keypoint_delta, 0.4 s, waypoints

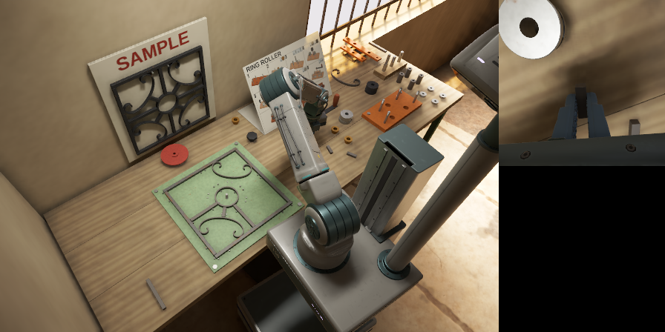R 249 1097 1008, 0 100 0, 94 0 33, 11. Base. Camera 1134, 0 79 61, 100 0 0

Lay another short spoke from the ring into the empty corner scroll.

R433468460513501496494501485 B500500500
